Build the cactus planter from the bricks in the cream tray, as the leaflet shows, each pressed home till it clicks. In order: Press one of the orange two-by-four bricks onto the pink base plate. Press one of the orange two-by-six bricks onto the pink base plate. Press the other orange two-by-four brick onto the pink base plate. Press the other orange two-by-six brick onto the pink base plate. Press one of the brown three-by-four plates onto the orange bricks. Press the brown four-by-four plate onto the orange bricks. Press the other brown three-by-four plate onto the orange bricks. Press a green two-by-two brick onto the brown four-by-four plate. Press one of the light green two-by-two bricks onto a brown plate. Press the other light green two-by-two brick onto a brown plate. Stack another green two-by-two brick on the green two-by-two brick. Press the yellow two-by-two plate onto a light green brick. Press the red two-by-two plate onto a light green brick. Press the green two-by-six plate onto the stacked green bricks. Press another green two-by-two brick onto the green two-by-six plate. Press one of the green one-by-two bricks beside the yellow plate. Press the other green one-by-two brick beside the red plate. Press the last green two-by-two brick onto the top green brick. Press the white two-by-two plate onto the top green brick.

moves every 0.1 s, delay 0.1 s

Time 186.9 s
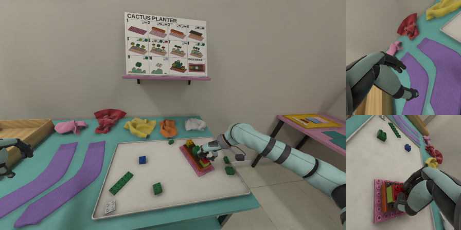C530 R545609338499600500404499527003t514528588i515550589m506537561e618570281 L394578303500600500532500405053t513494604i518428606m503428605e376522212 E485518

Ri501494499m500500497
Rt501502501i500498502m500500497
R502504499t500498503i499503504
R501501499t500496503i499504504m500500497
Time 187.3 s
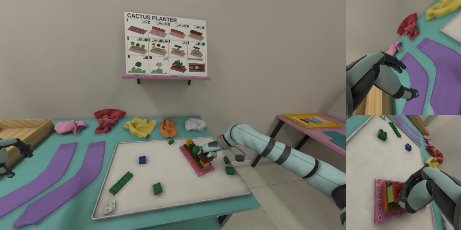C530 R545610337500600500404500526000t515535586i517545587m506537557e618570280 L394578303500600500532500405053t513494604i518428606m503428605e376522212 E485518

R501498499t500495503i499505504
R501495499
R501493499t500495503i499505503m500500501
R500494499t500496502i499505502m500499507
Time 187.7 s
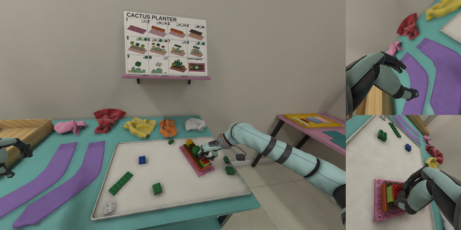C530 R545608337500600500404500526000t515531589i516548590m506537555e618569280 L394578303500600500532500405053t513494604i518428606m503428605e375522211 E485518

hold
Rm500500505
Rt500499500m500501502
hold
R499497499t500496500i500503500
